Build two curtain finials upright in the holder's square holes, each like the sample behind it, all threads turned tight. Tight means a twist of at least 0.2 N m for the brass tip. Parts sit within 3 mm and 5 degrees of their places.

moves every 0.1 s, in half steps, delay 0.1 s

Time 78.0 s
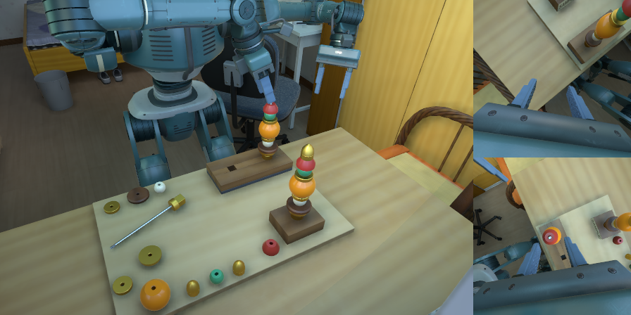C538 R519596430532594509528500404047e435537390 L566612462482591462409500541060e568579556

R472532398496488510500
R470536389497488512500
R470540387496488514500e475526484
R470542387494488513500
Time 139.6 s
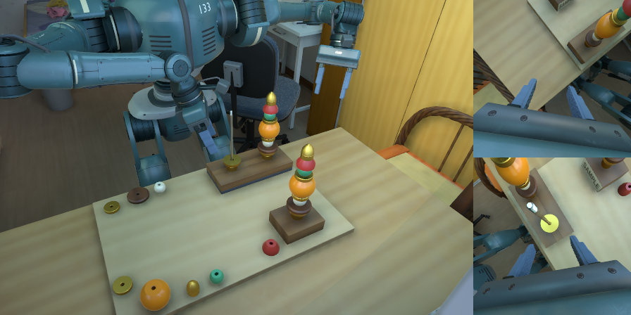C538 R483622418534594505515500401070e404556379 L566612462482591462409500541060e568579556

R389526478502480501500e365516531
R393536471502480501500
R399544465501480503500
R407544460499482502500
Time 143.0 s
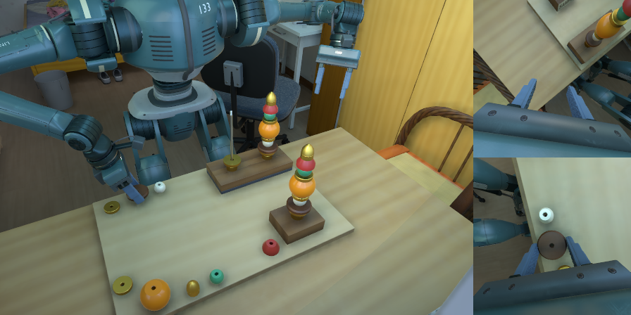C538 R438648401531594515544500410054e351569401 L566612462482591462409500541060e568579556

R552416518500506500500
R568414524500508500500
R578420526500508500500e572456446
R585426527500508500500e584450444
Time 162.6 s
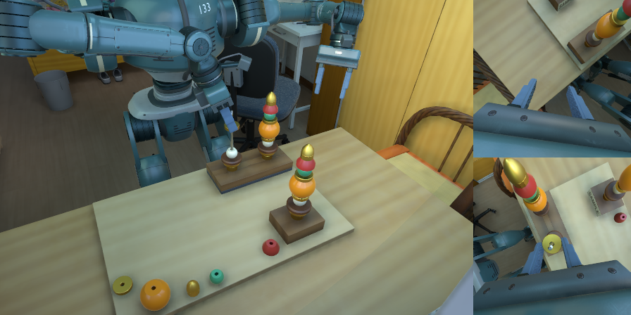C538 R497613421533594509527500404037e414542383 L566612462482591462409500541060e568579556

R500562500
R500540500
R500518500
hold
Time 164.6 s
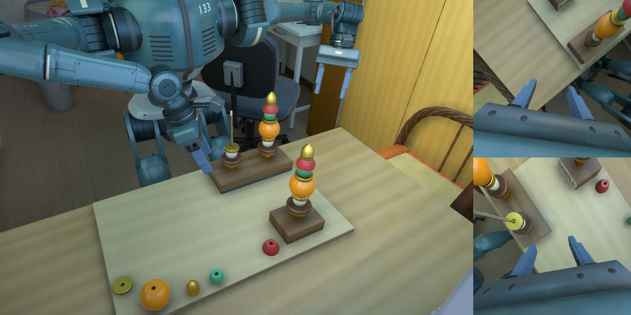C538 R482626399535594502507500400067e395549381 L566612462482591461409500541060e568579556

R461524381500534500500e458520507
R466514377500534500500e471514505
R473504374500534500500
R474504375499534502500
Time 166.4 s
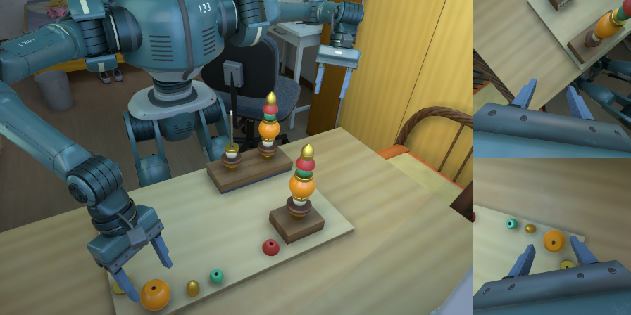C538 R463638332529594481444500417070e388561381 L566612462482591462409500541060e568579556

R498526499e509506496
R499540497
R501546498
R500542500
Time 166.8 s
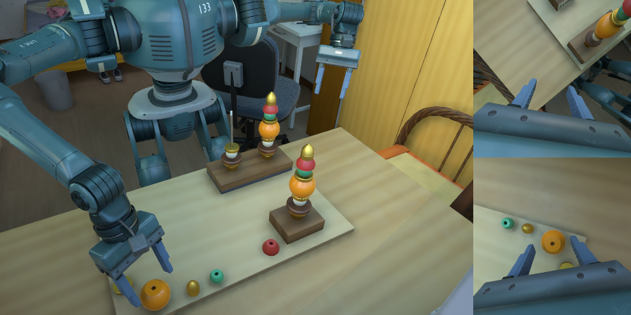C538 R463642331529594481444500417070e389562380 L566612462482591462409500541060e568579556

R500530500500500500475
R500516500
R500508500
hold
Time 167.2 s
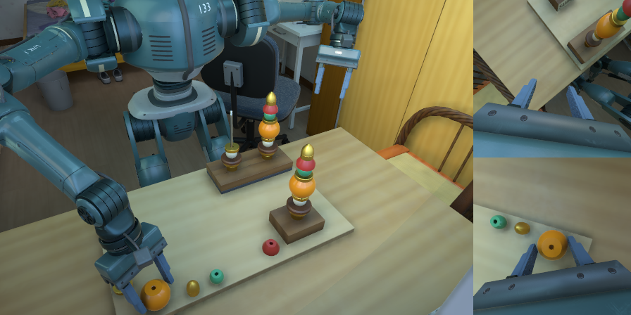C538 R463649331529594481444500417057e391566380 L566612462482591462409500541060e568579556

hold
R499486502
R500466507
R509438527500494500500
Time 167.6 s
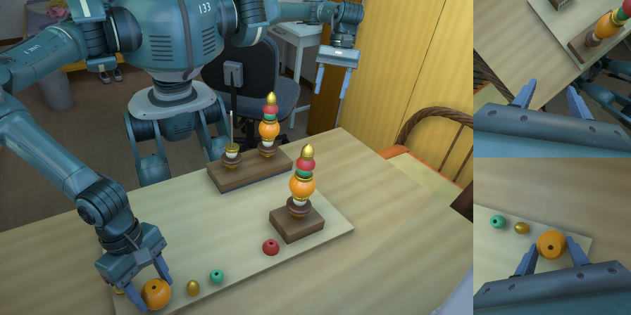C538 R463649332528594481444500417055e390565380 L566612462482591462409500541060e568579556

R514424553500486500500
R520420577500480500500
R524426590500478500500e478456512
R528434598500476500500e485456512
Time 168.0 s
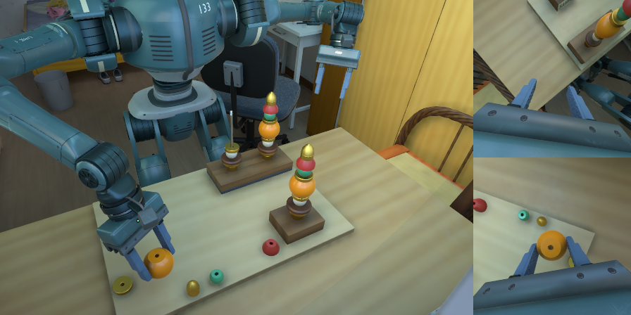C538 R465634342530594483451500413055e385558382 L566612462482591462409500541060e568579556

R528440602502476501500
R529446605502476501500
R529448608502476501500
R531452612500474500500
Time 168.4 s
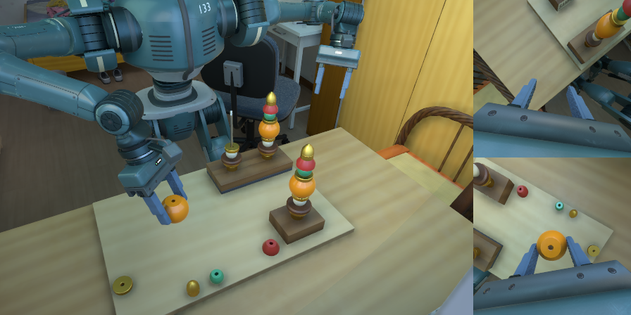C538 R471621363532594488467500406055e383550384 L566612462482591462409500541060e568579556

R533452610500474500500
R531454609502476501500e527464503
R533454610502476501500e534462502
R533454610500474500500e540462504
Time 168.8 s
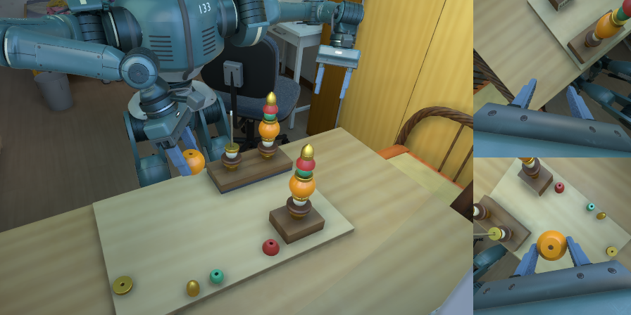C538 R478610386533594495485500401055e386543385 L566612462482591462409500541060e568579556

R530454606501476498500e542460508
R529452601501478498500e544462509
R525454591502478501500e546464510
R519464568502484501500e537472509
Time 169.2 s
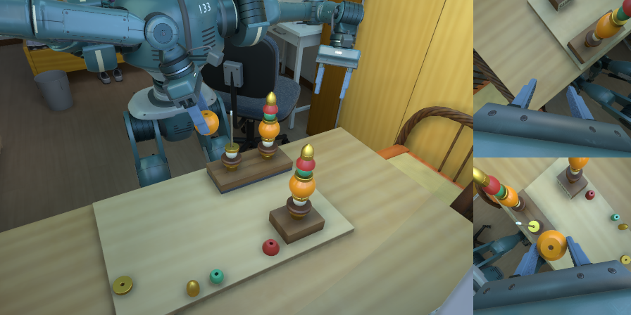C538 R484600409534594500503500400055e395534386 L566612462482591462409500541060e568579556

R515474545e525482506
R508488521501498498500e512492503
hold
hold
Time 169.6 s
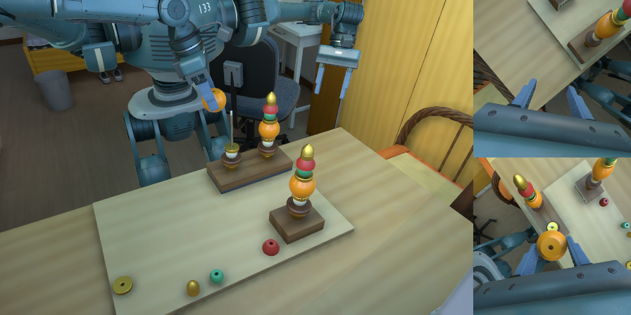C538 R488595420534594503510500400055e401530388 L566612462482591462409500541060e568579556

hold
hold
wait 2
R525500502
R549500505
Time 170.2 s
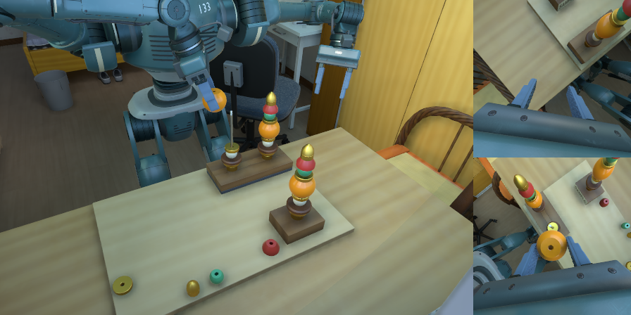C538 R488595420534594504510500400055e401530388 L566612462482591462409500541060e568579556

R549500505
R534502502
R516506501
R506514501
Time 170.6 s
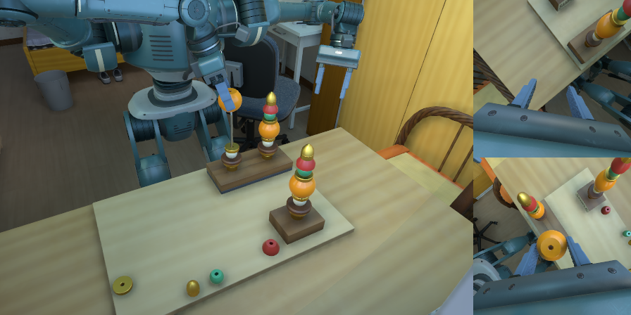C538 R497595420534594504510500400055e411530388 L566612462482591462409500541060e568579556

R502530501
R498546499
R498564499
R500578500e522526490
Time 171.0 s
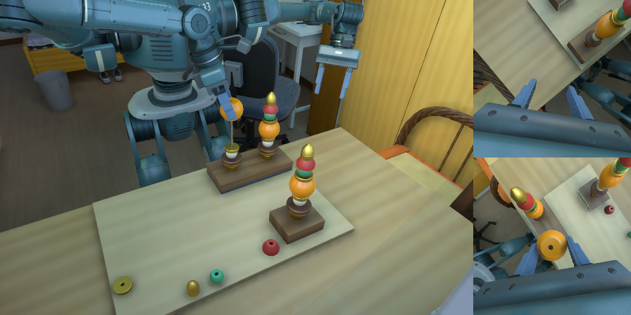C538 R497603420534594504510500401055e413532387 L566612462482591462409500541060e568579556

R500582500e524526492
R500574500
R500556500
R500536500
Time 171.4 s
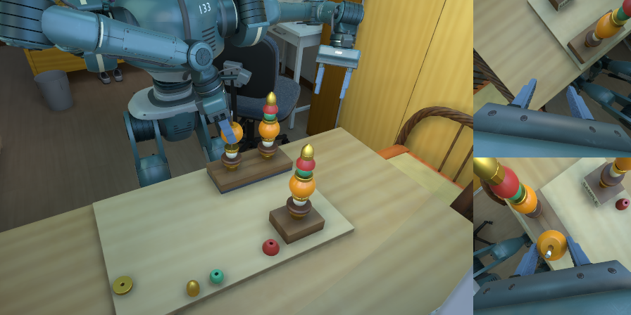C538 R497619421534594504510501401055e418538385 L566612462482591462409500541060e568579556

R500516500
hold
hold
R498500499500500500511
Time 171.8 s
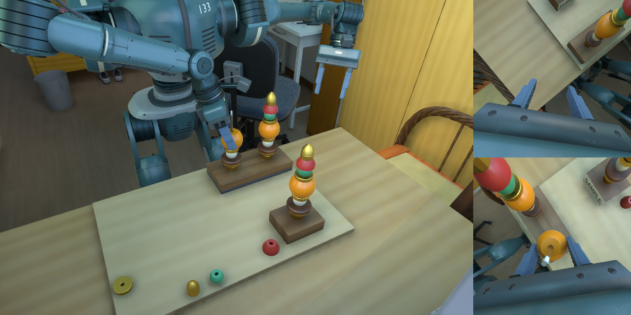C538 R497623421534594504510500401055e419540384 L566612462482591462409500541060e568579556

hold
R500500500
hold
R496492500
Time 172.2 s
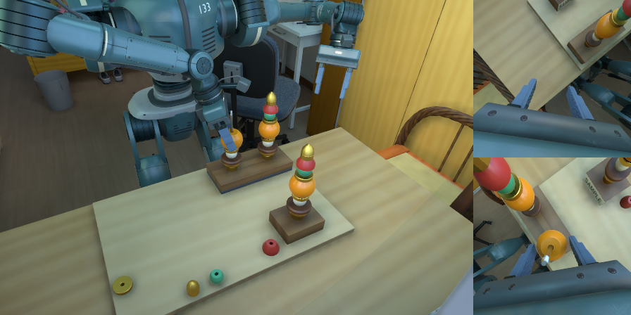C538 R497623421534594504510500401066e419540384 L566612462482591462409500541060e568579556

R483478497
R473466495
R464466494500502500500
R456474480500508500487
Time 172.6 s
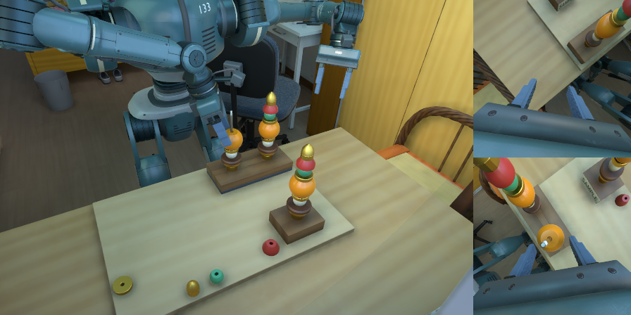C538 R493617420534594504510500400066e415538384 L566612462482591462409500541060e568579556

R451486458500518500500e432492502
R442496431500528500500e417500505
R430502409499534502500e399510507
R425508394499538502500e394522511
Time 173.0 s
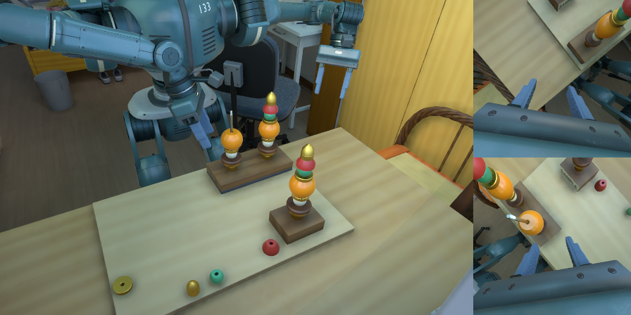C538 R482615409535594498494500400053e400537384 L566612462482591461409500541060e568579556

R427514391500540500500e405526516
R435526389500540500500
R447540389499540502500
R454554389499540502500
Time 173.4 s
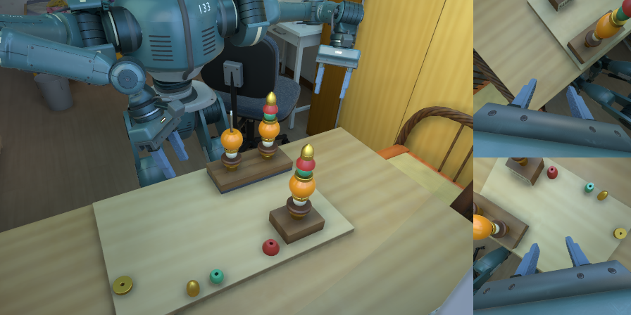C538 R467619385533594489466500406053e379543387 L566612462482591461409500541060e568579556

R459560389500540500500e479550496
R456556390500542500500
R449550390500540500500
R446542393500540500500
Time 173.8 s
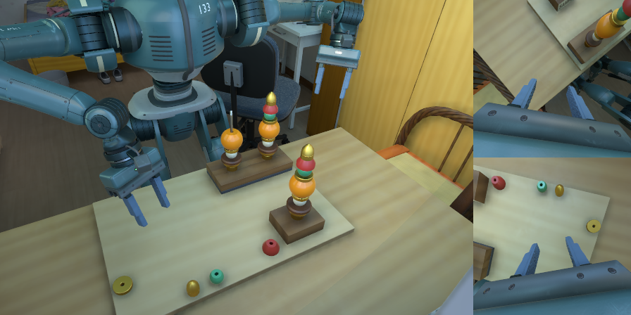C538 R457631362527594480439501421053e374552387 L566612462482591462409500541060e568579556

R444536397497538501500
R451528413497532501500e497526498
R464520437500522500500e497524498
R480510464500514500500
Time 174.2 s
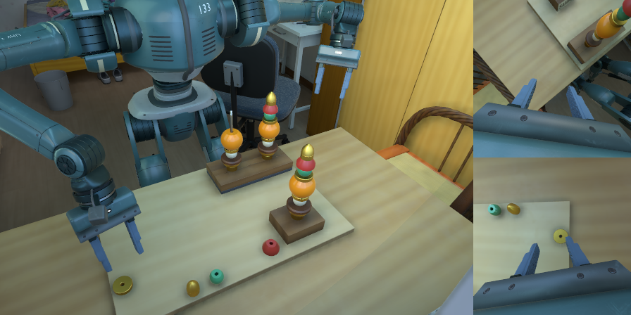C538 R446639342521594473421500438053e372558387 L566612462482591462409500541060e568579556

R492504486
hold
hold
hold
hold
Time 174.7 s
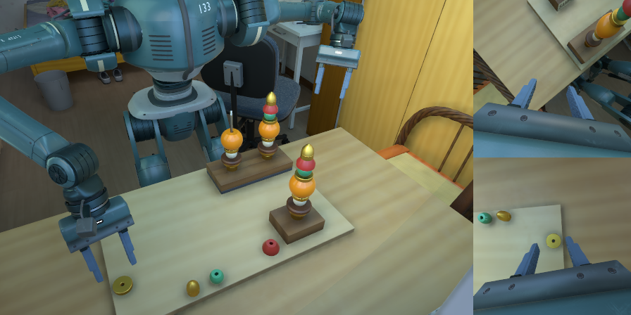C538 R444640339520594472419500442053e372560387 L566612462482591462409500541060e568579556

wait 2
R500512500
R500526500
R500542500
R500552500
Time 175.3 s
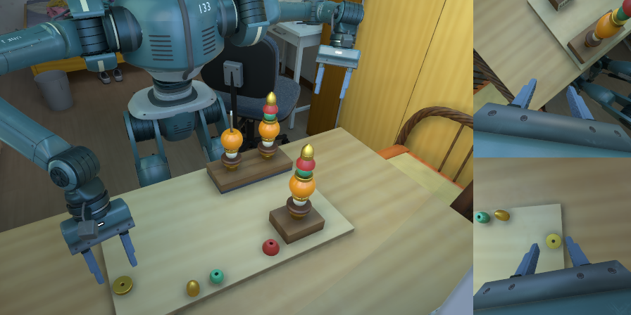C538 R445642339520594472419500442053e373561386 L566612462482591462409500541060e568579556

R500546500
R500532500500500500473
R499516502
R500508500
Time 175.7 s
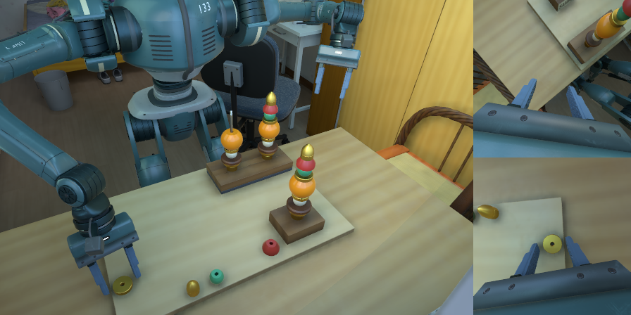C538 R445651339520594473419500441052e375564385 L566612462482591462409500541060e568579556

hold
hold
hold
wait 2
R502484501
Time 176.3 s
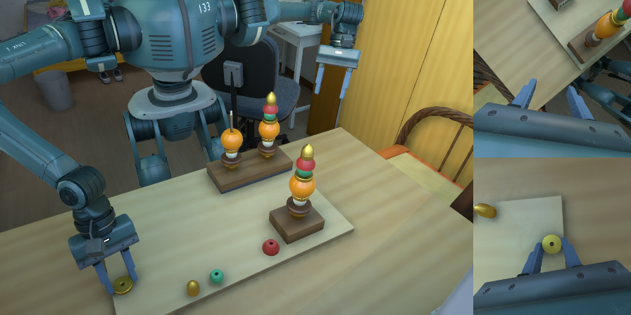C538 R444652339520594472419500442037e375565385 L566612462482591462409500541060e568579556

R503464507500498500500
R513440525500488500500
R525426546500478500500e484466511
R536422567500468500500
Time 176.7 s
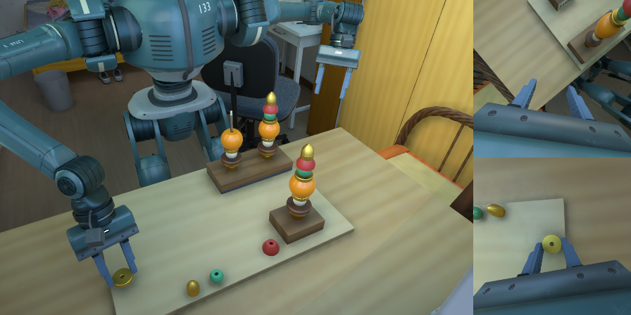C538 R446645341521594473421500439037e373562386 L566612462482591462409500541060e568579556

R543426581500460500500
R548434589500458500500
R550440593502458501500
R553446597502456501500e518470497
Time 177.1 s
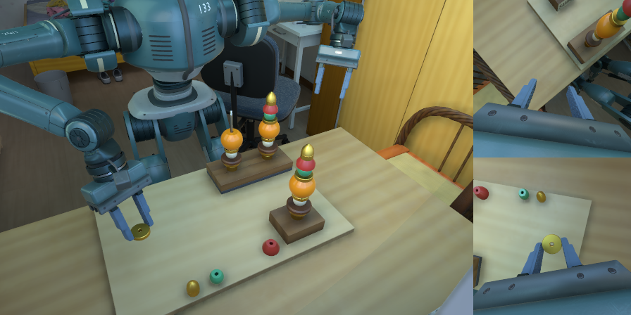C538 R454629357528594479440500420037e370556388 L566612462482591462409500541060e568579556

R556450599500456500500
R556452599500458500500
R556454599500458500500
R559454598502456501500
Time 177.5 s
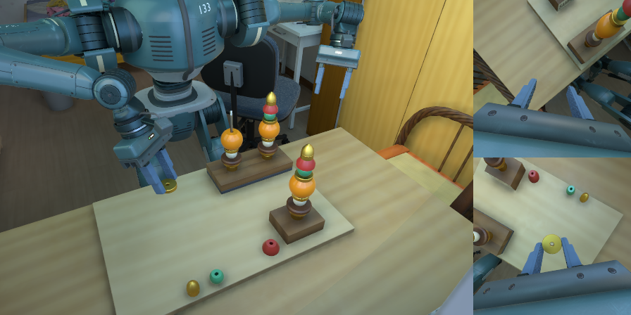C538 R466618378532594489468499405037e375550387 L566612462482591462409500541060e568579556

R559456598503456499500e561466489
R559454598501458498500
R557452597501458498500
R554452591500460500500
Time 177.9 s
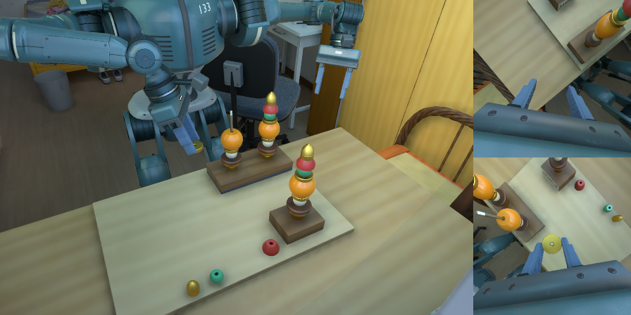C538 R478608399534594500500500400037e387543385 L566612462482591462409500541060e568579556

R549456580500464500500
R536464560500476500500
R523474538503486499500
R512486519
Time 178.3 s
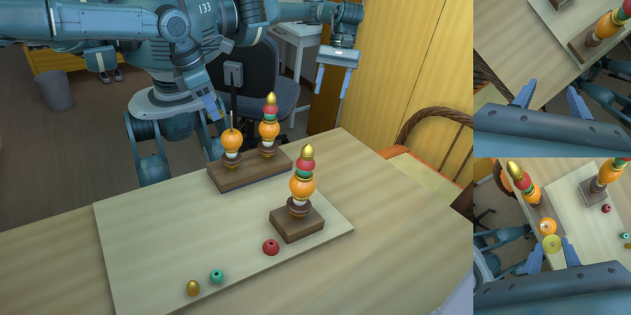C538 R488599416533594508525499403037e401537384 L566612462482591462409500541060e568579556

hold
hold
hold
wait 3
R518502504
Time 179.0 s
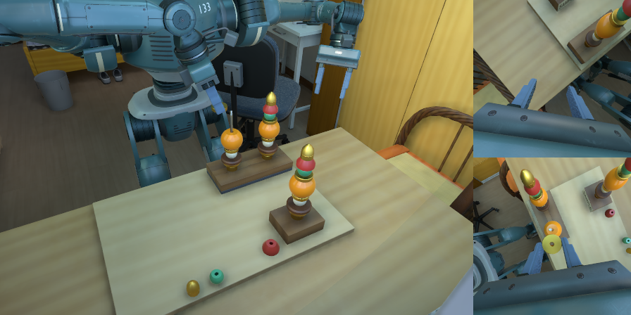C538 R490597419533594510527500404037e403537384 L566612462482591462409500541060e568579556

R534504510e538490503
R536504511
R525504506
R511508502
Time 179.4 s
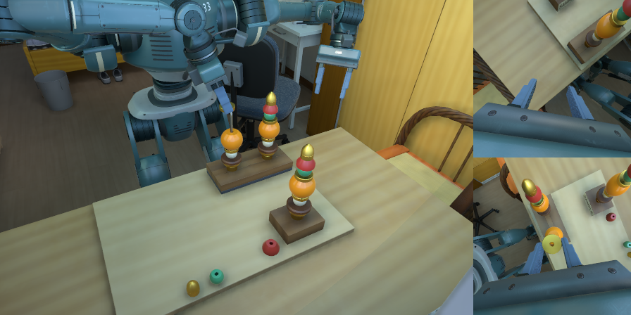C538 R495598420533594510527500404037e409535385 L566612462482591462409500541060e568579556

R504514500
R500528500
R500542500
R500552500
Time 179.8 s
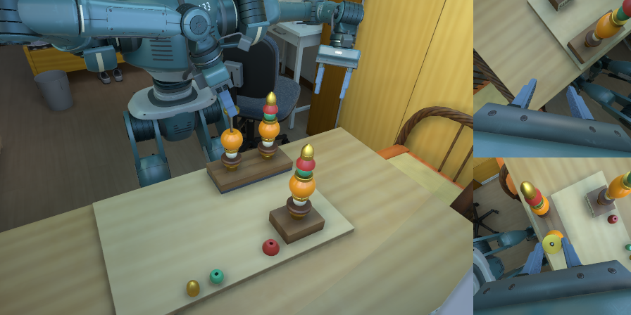C538 R497601420533594510527500404037e412537384 L566612462482591462409500541060e568579556

R500558500
R500548500
R500532500
hold
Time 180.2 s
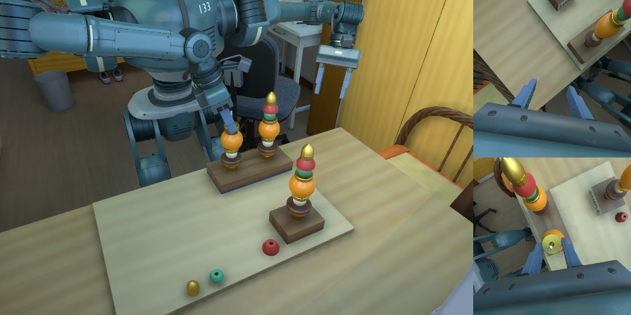C538 R497612421533594510527501404037e414542383 L566612462482591462409500541060e568579556

R500504500
hold
hold
R500500500500500500511
hold
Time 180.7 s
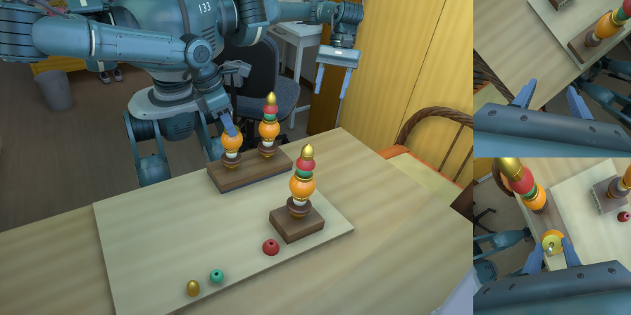C538 R497614421533594510527501404037e414542382 L566612462482591462409500541060e568579556

hold
hold
R495492497
R487478494
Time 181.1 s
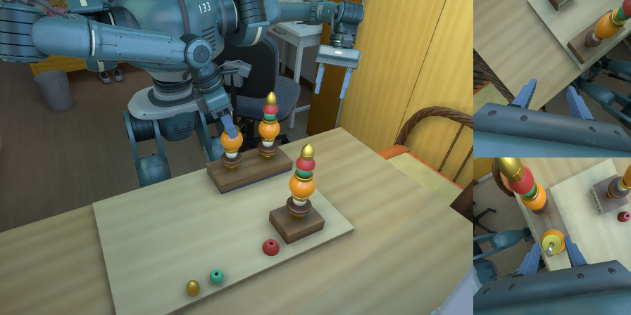C538 R497614421533594510527501404048e414543382 L566612462482591462409500541060e568579556

R476470492
R466468490e456482506
R465478480500502500500
R471492463500504500500
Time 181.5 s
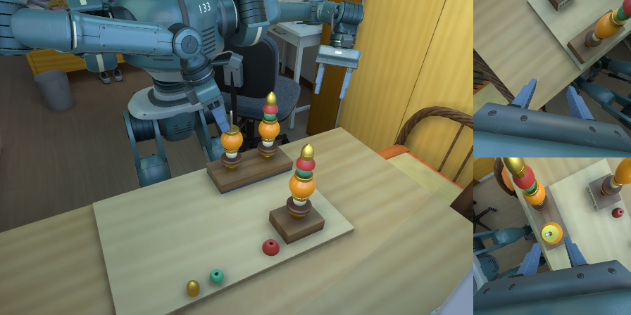C538 R491608418533594510527500404048e408540383 L566612462482591462409500541060e568579556

R473510438500508500497
R471522411500510500500
R471528395500512500500
R474528387500514500500
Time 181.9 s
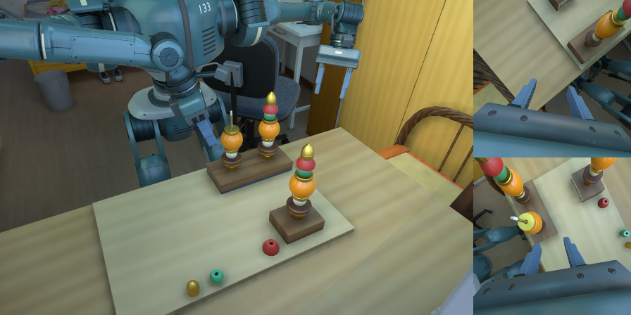C538 R485610403534594508521500402045e396544382 L566612462482591461409500541060e568579556

R482532385499514502500e472524499
R491532383499514502500
R502534383500514500500
R512536387500516500500
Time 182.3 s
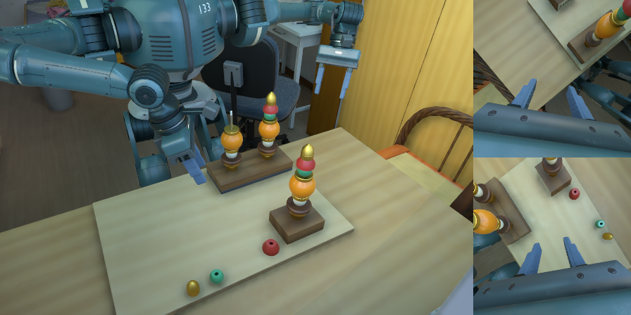C538 R482617379534594504511501401045e390550382 L566612462482591461409500541060e568579556

R524542390498516499500
R536550397498514499500
R538558406498514499500e567532488
R533564417498512499500e565536491
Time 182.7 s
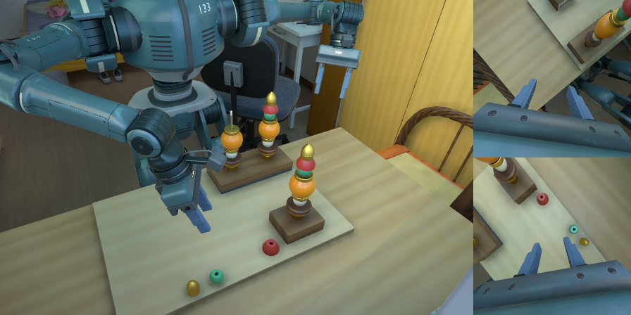C538 R487627356534594501500501400045e397558379 L566612462482591462409500541060e568579556

R521558436497510501500e551542494
R510548457498508499500e533534497
R505528477498506499500e514518500
R501510491
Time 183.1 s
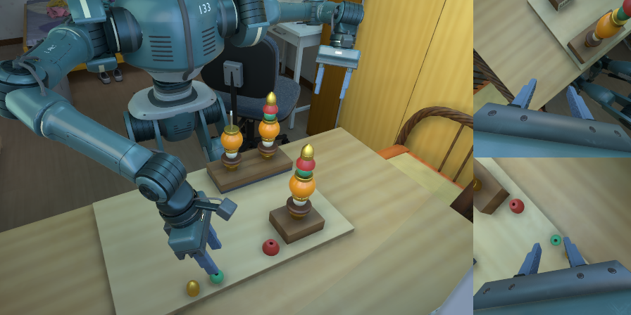C538 R490639343534594498494500400045e408565378 L566612462482591462409500541060e568579556

hold
R502500501
hold
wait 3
R501512498
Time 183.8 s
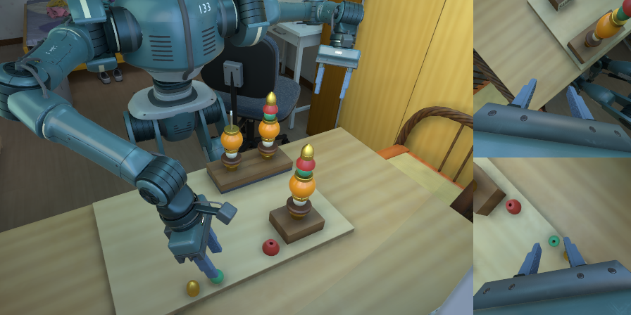C538 R491639343534594497493500400045e408566378 L566612462482591462409500541060e568579556

R501526498
R500542500
R500550500
R498546499
